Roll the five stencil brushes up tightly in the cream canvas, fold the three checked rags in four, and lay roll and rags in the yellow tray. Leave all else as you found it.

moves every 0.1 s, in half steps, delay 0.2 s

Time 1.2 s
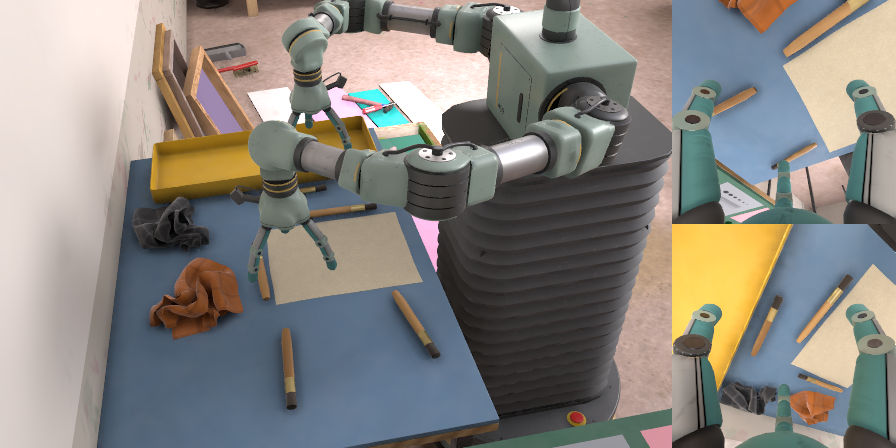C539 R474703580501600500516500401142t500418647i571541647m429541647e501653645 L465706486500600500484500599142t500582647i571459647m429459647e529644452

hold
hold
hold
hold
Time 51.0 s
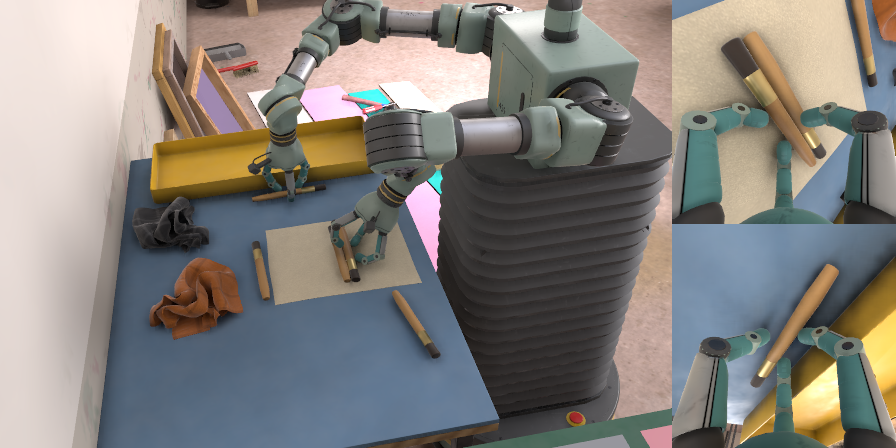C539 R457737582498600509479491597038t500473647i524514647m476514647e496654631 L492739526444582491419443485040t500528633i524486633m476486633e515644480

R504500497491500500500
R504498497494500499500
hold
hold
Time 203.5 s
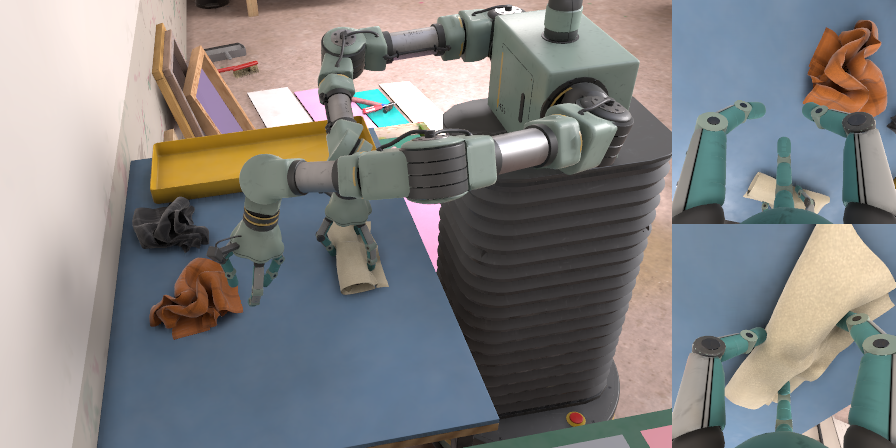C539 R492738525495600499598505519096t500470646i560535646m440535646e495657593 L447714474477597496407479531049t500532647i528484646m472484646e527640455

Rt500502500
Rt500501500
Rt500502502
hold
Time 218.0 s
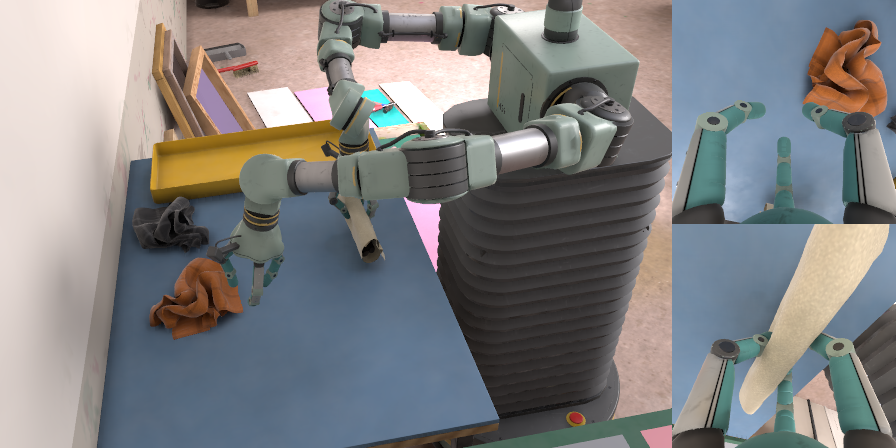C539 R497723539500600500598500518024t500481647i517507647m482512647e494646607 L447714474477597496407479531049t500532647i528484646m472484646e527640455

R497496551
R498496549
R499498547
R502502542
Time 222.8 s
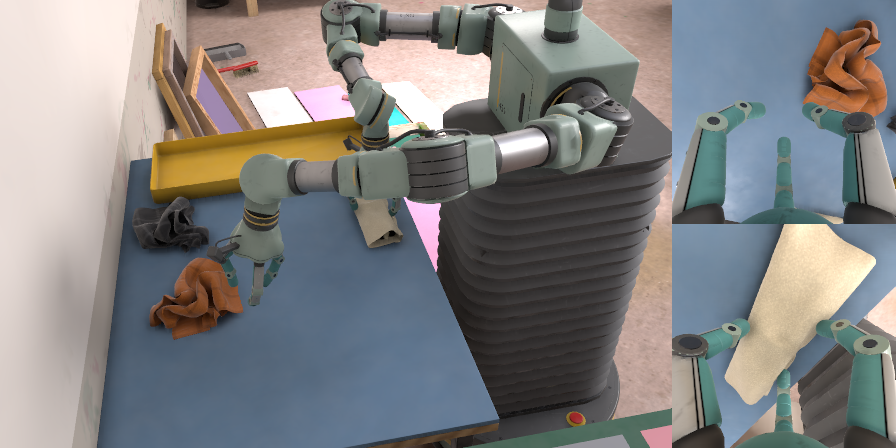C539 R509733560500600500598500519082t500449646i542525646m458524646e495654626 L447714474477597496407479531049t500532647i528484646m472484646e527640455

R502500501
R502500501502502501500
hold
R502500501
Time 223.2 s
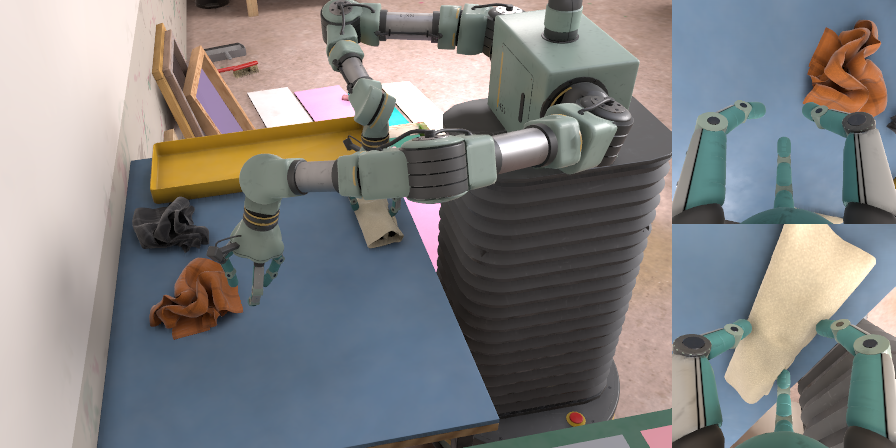C539 R509733560500600500598500519081t500451646i542524646m458524646e495654626 L447714474477597496407479531049t500532647i528484646m472484646e527640455

hold
hold
hold
R504500502
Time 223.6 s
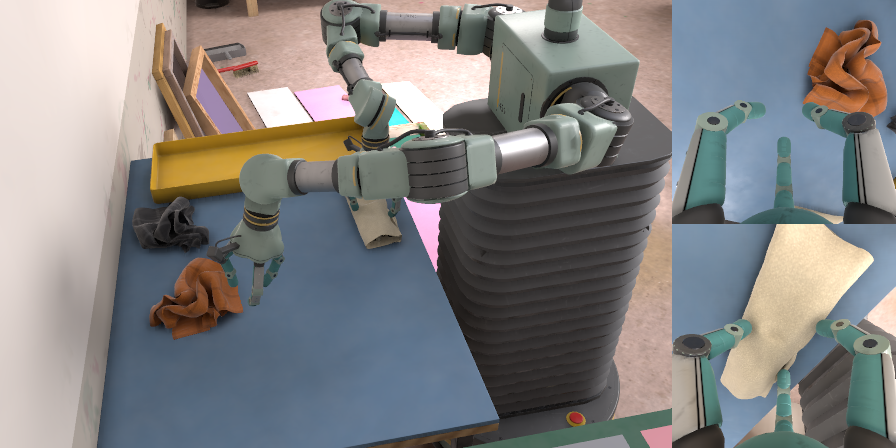C539 R509734560500600500598500518081t500451646i542524646m458524646e495654626 L447714474477597496407479531049t500532647i528484646m472484646e527640455

hold
hold
R502500501
hold
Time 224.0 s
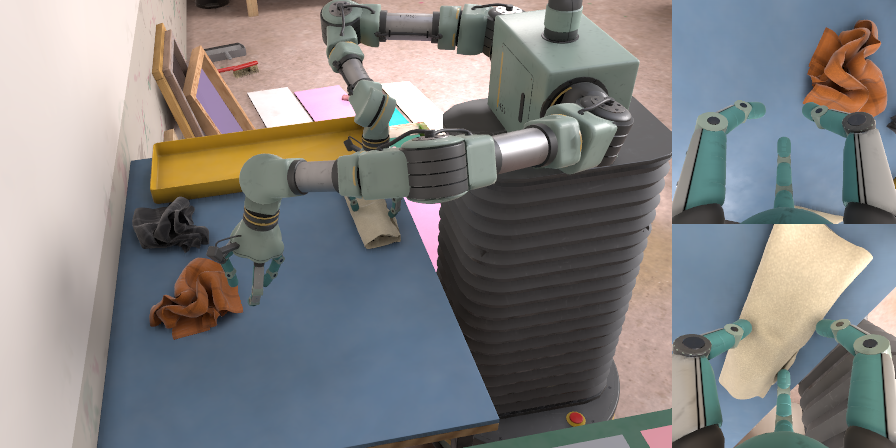C539 R509734561500600500598500518081t500451646i542524646m458524646e495654626 L447714474477597496407479531049t500532647i528484646m472484646e527640455

hold
hold
R503500499
hold
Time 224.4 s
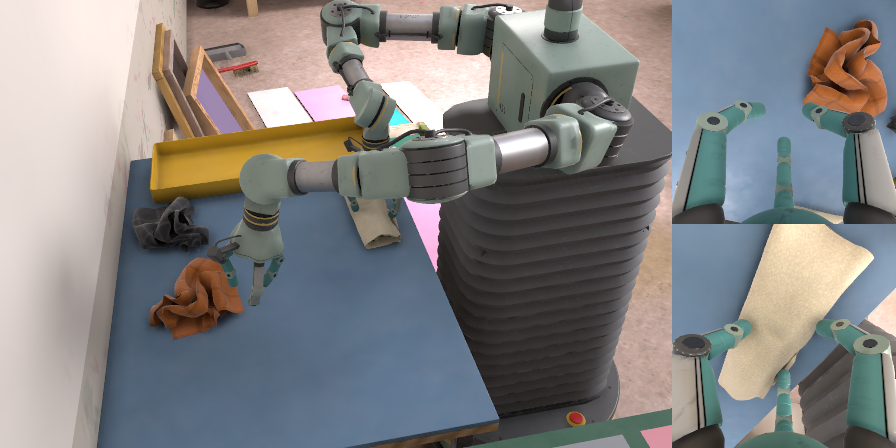C539 R509734561500600500598500518081t500451646i542524646m458524646e495654626 L447714474477597496407479531049t500532647i528484646m472484646e527640455

R502500501
hold
hold
R502500501
hold
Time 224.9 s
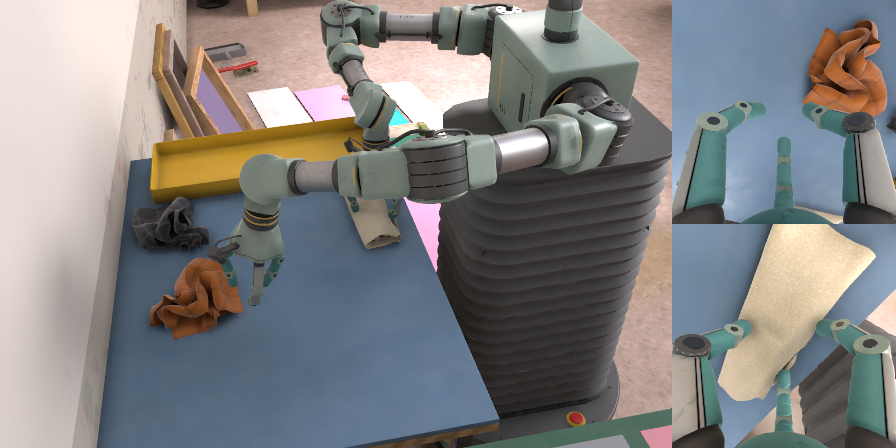C539 R509735560500600500598500518081t500451646i542524646m458524646e495654625 L447714474477597496407479531049t500532647i528484646m472484646e527640455

hold
hold
Rt500493500
Rt500491500
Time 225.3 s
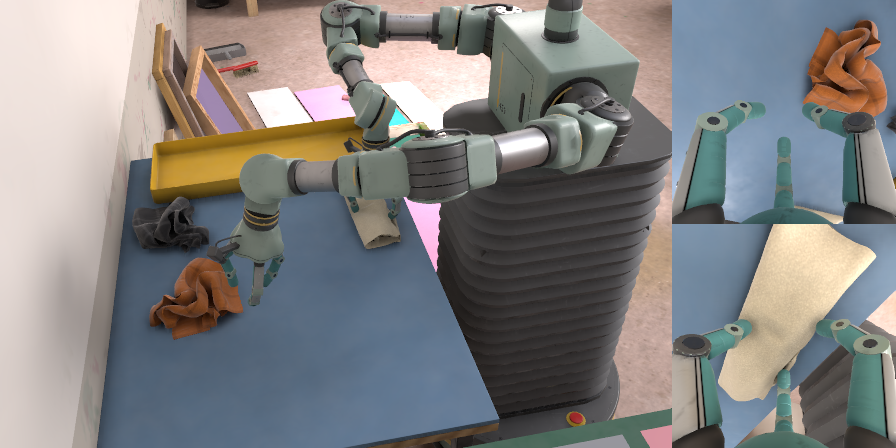C539 R509735560500600500598500518082t500451646i542524646m458524646e495655625 L447714474477597496407479531049t500532647i528484646m472484646e527640455

Rt500491500
Rt500494500
Rt500495501
Rt500496501
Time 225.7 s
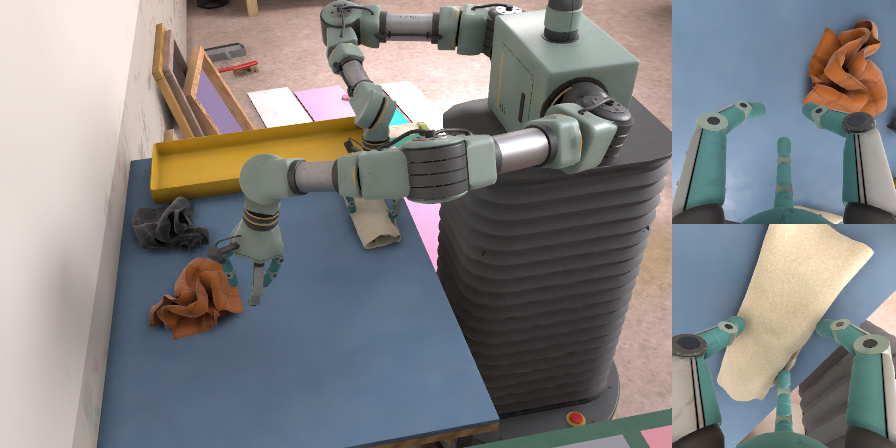C539 R509735560500600500598500518087t500443646i542524646m458524646e495655625 L447714474477597496407479531049t500532647i528484646m472484646e527640455

Rt500496501
Rt500495500
Rt500495500
Rt500495500
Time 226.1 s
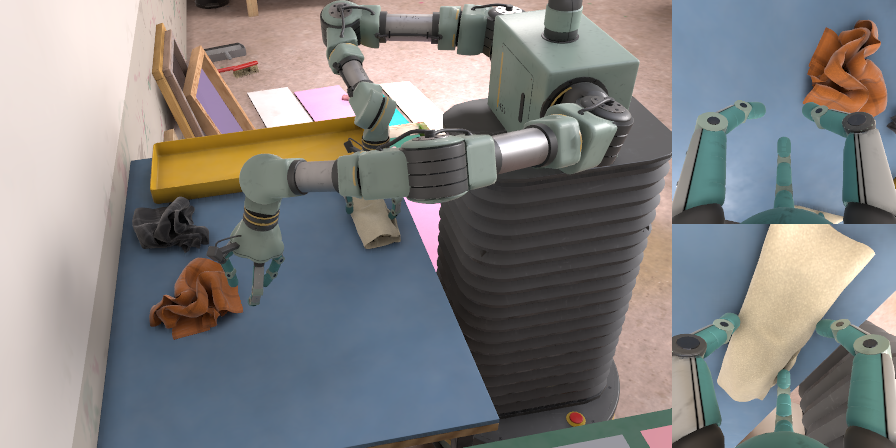C539 R509735560500600500598500518091t500437647i542524646m458524646e495655625 L447714474477597496407479531049t500532647i528484646m472484646e527640455

Rt500495500
Rt500495500
Rt500495500
Rt500495499
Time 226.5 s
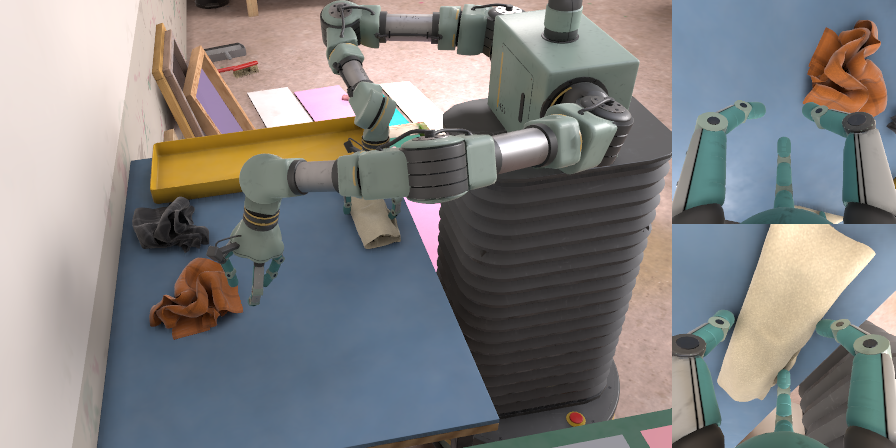C539 R509735560500600500598500518095t500430647i542524646m458524646e495655625 L447714474477597496407479531049t500532647i528484646m472484646e527640455

R506498501t500495499
R510498503500498500500t500495499
R516500504500496500500
R519502503500494500500t500496499
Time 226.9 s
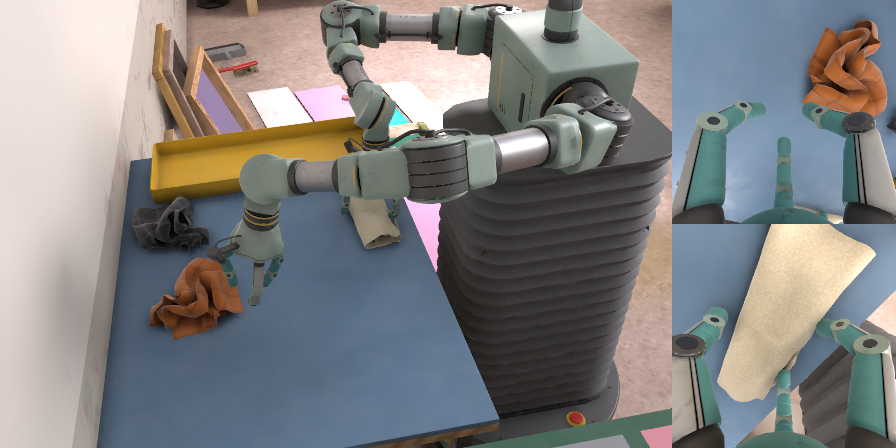C539 R509735560500600500598500518100t500424647i542524646m458524646e495655625 L447714474477597496407479531049t500532647i528484646m472484646e527640455

R517506502499496502500t500496499
R512510502498496504500
R508510502t500497499
R504508502500500504500t500497499
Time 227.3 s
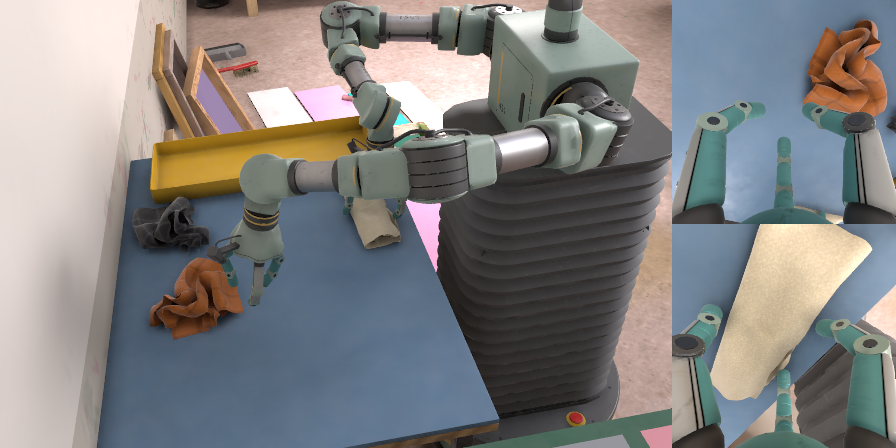C539 R511735561500600500598500521103t500419646i542524646m458524646e495655625 L447714474477597496407479531049t500532647i528484646m472484646e527640455

R504504502
Rt500497499
hold
R502498501t500498499
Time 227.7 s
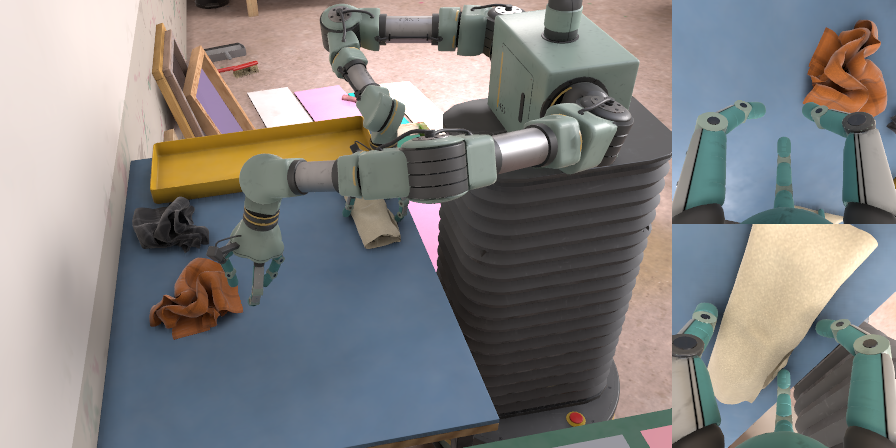C539 R512738561497600500598503522106t500415645i542524646m458524646e495657625 L447714474477597496407479531049t500532647i528484646m472484646e527640455

Rt500498499
Rt500498500
hold
Rt500511504
Rt500520507
Rt500519506
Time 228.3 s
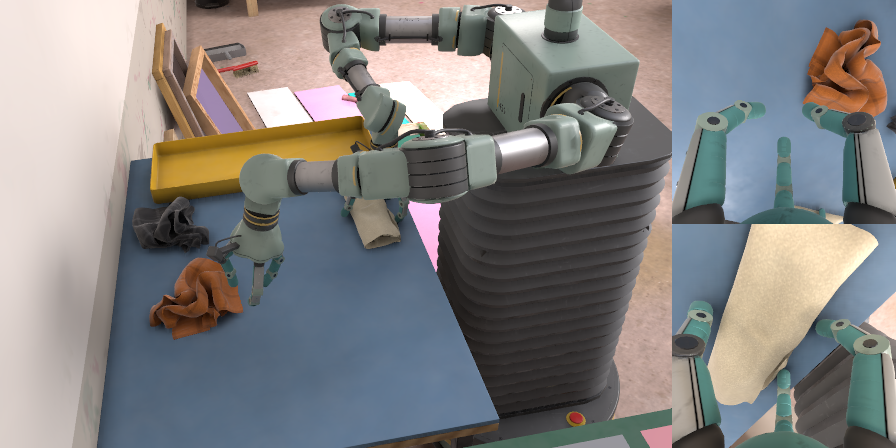C539 R512738561497600500598503521108t500411644i542524646m458524646e495657624 L447714474477597496407479531049t500532647i528484646m472484646e527640455

Rt500519504
Rt500519503
Rt500520502
Rt500520500
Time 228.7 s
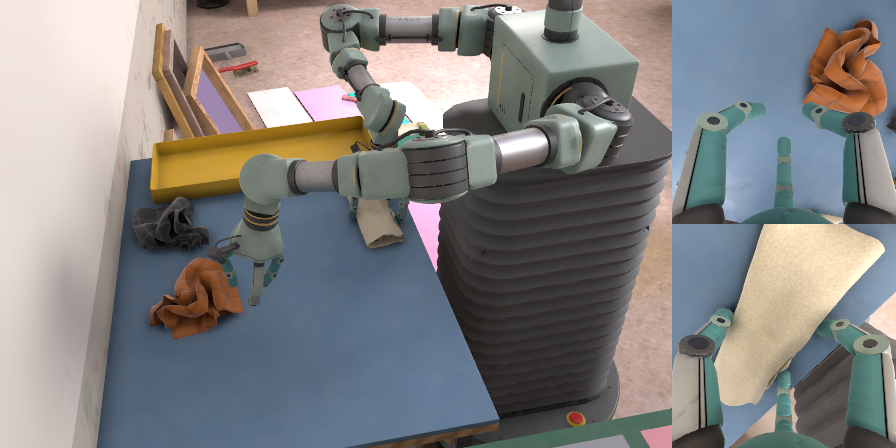C539 R512738561497600500598503521094t500432651i542524646m458524646e495657624 L447714474477597496407479531049t500532647i528484646m472484646e527640455

Rt500521499
Rt500521498
Rt500517497
Rt500508497
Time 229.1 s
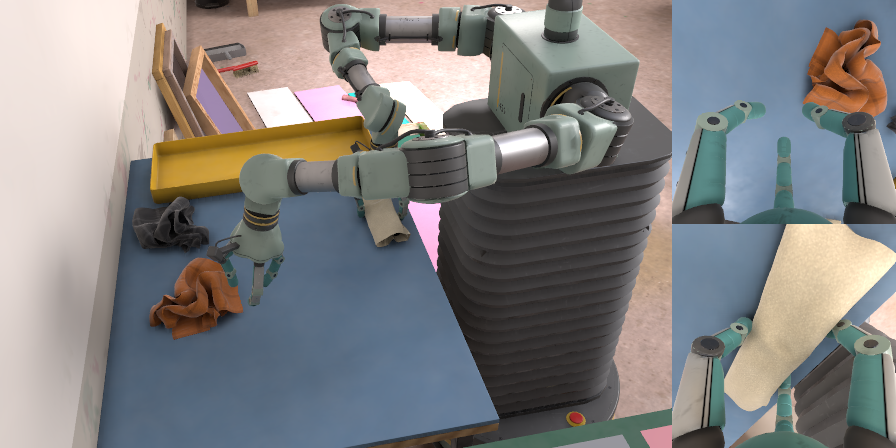C539 R512737561497600500598503521080t500454652i542525646m458525646e495656624 L447714474477597496407479531049t500532647i528484646m472484646e527640455

Rt500502497
Rt500496497
Rt500495497
Rt500502496
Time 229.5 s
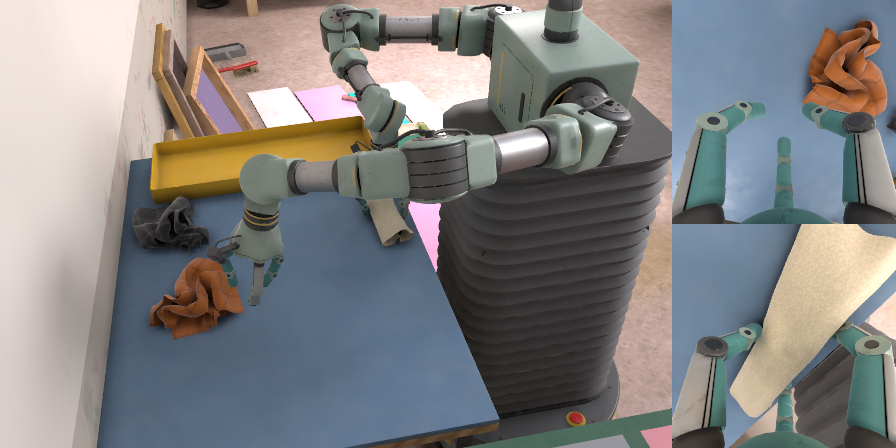C539 R512738561497600500598503521076t500463650i542527646m457527646e495657624 L447714474477597496407479531049t500532647i528484646m472484646e527640455

Rt500506498
Rt500507500
Rt500509501
hold
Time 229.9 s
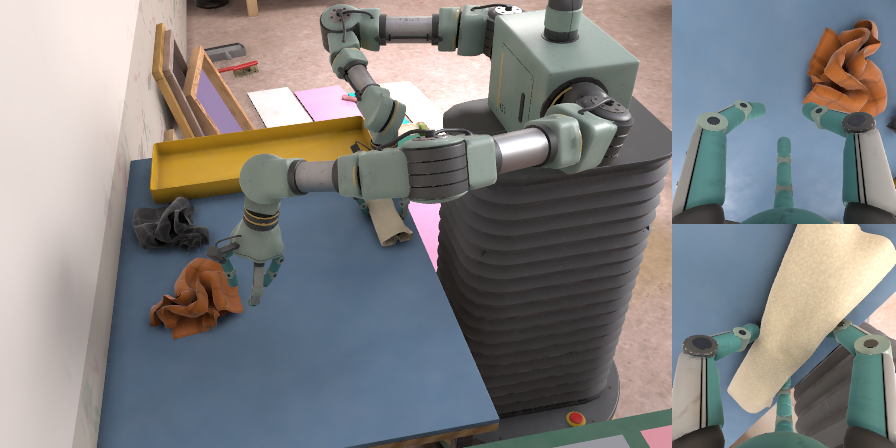C539 R512738561497600500598503521076t500461646i543525646m457525646e495657624 L447714474477597496407479531049t500532647i528484646m472484646e527640455

hold
hold
hold
hold
